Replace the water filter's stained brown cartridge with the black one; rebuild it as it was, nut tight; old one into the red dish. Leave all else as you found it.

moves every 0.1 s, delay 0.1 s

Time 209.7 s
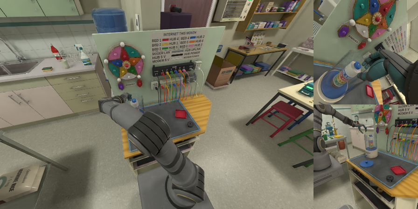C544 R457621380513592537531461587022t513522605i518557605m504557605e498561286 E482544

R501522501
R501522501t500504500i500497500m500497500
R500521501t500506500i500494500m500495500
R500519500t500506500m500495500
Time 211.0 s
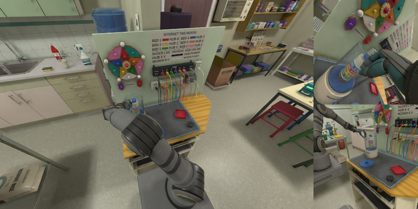C544 R457633380513592537531461587000t512533605i518545605m504545605e494565288 E482544

Rm500494497
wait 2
R500487501
R500473501
R501456501
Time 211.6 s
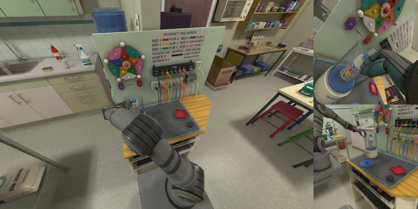C544 R457631380513592536531461587000t512533605i518544605m504546605e494564287 E482544

R502446500
R502441500
R501440500i498490496m500492495
R501440500
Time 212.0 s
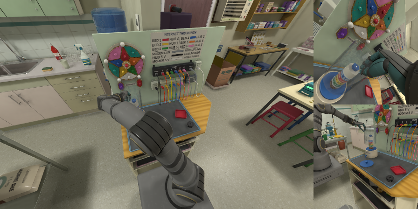C544 R457614380513592536531462587000t511533605i518544605m504547606e500560286 E482544

R501441500
R501441500
R502445500
R507454497501501500500
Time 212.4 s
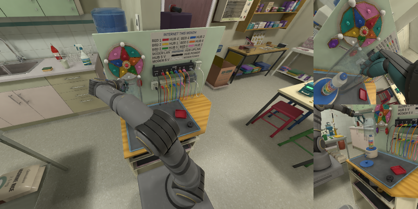C544 R457593379513592536531462587000t511533605i516545605m503546605e503558285 E482544

R515467493501503500500
R530484486501505500500
R543499481501507500500
R554515481501509499500
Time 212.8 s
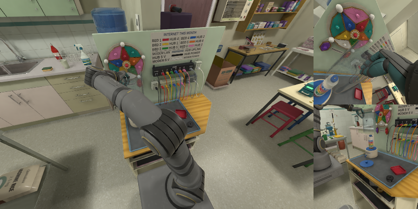C544 R463583376514592536534461586000t511533605i516544605m503546605e507556284 E482544

R557525484501510499500
R557533491500511499500
R555538496500511500500
R553542502500512500500
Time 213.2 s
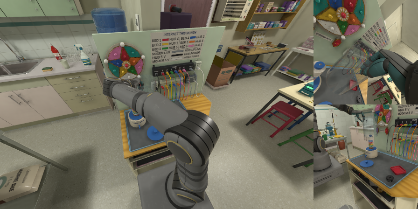C544 R482592371518592534544461581000t511533605i516544605m503546605e520552278 E482544

R550544507500512500500
R546546512500512499500
R542549516500512499500
R537551519501511499500
